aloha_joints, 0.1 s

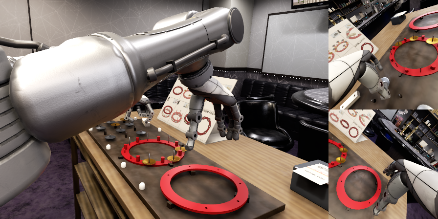R joints 59 89 -40 99 -91 69 -163, 602 -385 191, 0 0 -100, 98 17 0, 104, tips 9 -10 133, 25 112 135, 6 113 135, -11 113 131. L joints 84 66 -83 122 65 -47 60, 631 116 82, -6 -12 -99, -87 49 -1, 27, tips 15 -21 122, 17 -80 123, 7 -47 80, -11 -43 71. Torso joints 584. Camera 283 -794 376, 44 87 -24, 89 -45 3
[1.463, 1.146, -1.457, 2.125, 1.130, -0.827, 1.039, 0.26, 0.015, -0.021, 0.122, 0.017, -0.080, 0.123, 0.007, -0.047, 0.080, -0.011, -0.043, 0.071, 1.035, 1.553, -0.695, 1.722, -1.586, 1.199, -2.838, 1.00, 0.009, -0.010, 0.133, 0.025, 0.112, 0.135, 0.006, 0.113, 0.135, -0.011, 0.113, 0.131, 0.584]

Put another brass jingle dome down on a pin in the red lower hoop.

[1.434, 1.288, -1.458, 2.198, 1.181, -0.789, 0.958, 0.26, 0.015, -0.021, 0.122, 0.016, -0.081, 0.123, 0.007, -0.047, 0.080, -0.011, -0.043, 0.070, 1.035, 1.553, -0.695, 1.722, -1.588, 1.200, -2.837, 1.00, 0.009, -0.010, 0.133, 0.025, 0.112, 0.135, 0.007, 0.113, 0.135, -0.011, 0.113, 0.131, 0.584]
